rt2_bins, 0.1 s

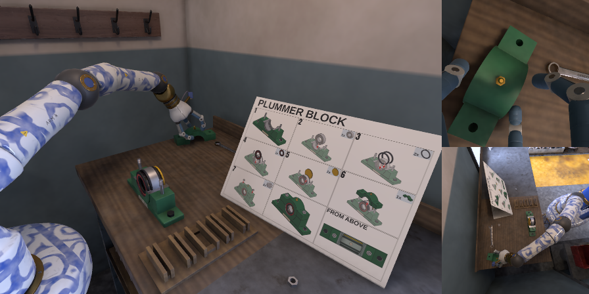R 791 148 904, 49 -25 -84, -49 -87 -3, 74, tips 0 -70 147, 28 16 147, -28 16 147. Base. Camera 51 -475 1292, 75 50 -43, 56 -83 1

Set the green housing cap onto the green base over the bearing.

0 128 128 126 128 128 128 123 128 128 128 128 128 128 128 128 128 128 128 128
